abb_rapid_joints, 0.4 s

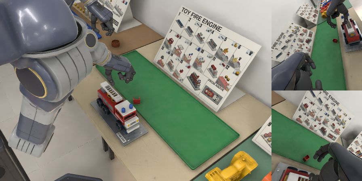R joints 65 -28 -107 106 -53 -84 41, 356 35 150, 0 1 -100, 98 -20 0, 38, tips 14 20 124, 24 74 125, 6 74 125, -10 41 65, -21 39 59. L joints 36 29 -7 94 46 -115 -68, 438 291 192, 0 0 -100, -47 88 0, 19, tips 16 -23 106, 17 -71 108, 6 -43 74, -10 -40 66, -21 -39 60. Torso joints 693. Base. Camera -5 -564 748, 43 59 -68, 81 -58 1
T_ROB_R: MoveAbsJ [65.3,-27.6,-107.5,106.4,-53.3,-84.3,40.6], vmax, fine, tool0;
T_ROB_R: g_MoveTo 38.4;
T_ROB_R: Set_thumb [14.4,20.4,124.0];
T_ROB_R: Set_index [23.5,73.8,125.4];
T_ROB_R: Set_middle [6.0,73.9,125.1];
T_ROB_R: Set_ring [-10.3,41.1,64.9];
T_ROB_R: Set_little [-21.4,39.2,59.0];
T_ROB_L: MoveAbsJ [36.1,28.9,-7.3,93.9,45.9,-115.0,-68.4], vmax, fine, tool0;
T_ROB_L: g_MoveTo 18.8;
T_ROB_L: Set_thumb [16.4,-23.2,106.4];
T_ROB_L: Set_index [16.8,-70.7,107.6];
T_ROB_L: Set_middle [6.3,-43.4,74.1];
T_ROB_L: Set_ring [-10.0,-40.4,65.8];
T_ROB_L: Set_little [-21.2,-38.7,59.9];
Set_torso [693.3];
Set_base [0.0,0.0,0.0];

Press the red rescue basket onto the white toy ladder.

T_ROB_R: MoveAbsJ [83.7,-35.3,-109.8,86.1,-64.6,-77.5,58.3], vmax, fine, tool0;
T_ROB_R: g_MoveTo 39.9;
T_ROB_R: Set_thumb [14.5,19.6,124.0];
T_ROB_R: Set_index [23.5,74.5,125.4];
T_ROB_R: Set_middle [6.0,74.8,125.1];
T_ROB_R: Set_ring [-10.3,40.1,65.9];
T_ROB_R: Set_little [-21.5,39.2,60.0];
T_ROB_L: MoveAbsJ [36.1,28.6,-7.3,94.1,45.9,-115.0,-68.5], vmax, fine, tool0;
T_ROB_L: g_MoveTo 18.9;
T_ROB_L: Set_thumb [16.6,-22.7,106.9];
T_ROB_L: Set_index [16.7,-70.8,107.6];
T_ROB_L: Set_middle [6.3,-43.8,73.5];
T_ROB_L: Set_ring [-10.0,-40.4,65.4];
T_ROB_L: Set_little [-20.9,-38.6,59.9];
Set_torso [694.1];
